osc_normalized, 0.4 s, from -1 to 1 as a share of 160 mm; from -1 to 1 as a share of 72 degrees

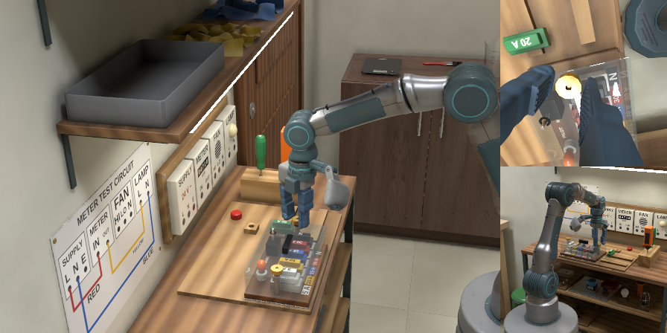R 531 -193 104, 0 0 -100, -63 77 0, 34. Base. Camera 740 1211 984, -5 -89 -45, -100 8 -4

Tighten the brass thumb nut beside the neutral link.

[-0.024, -0.058, -0.004, 0.005, -0.001, 0.497, 0.24, 0.000, 0.000, 0.000]
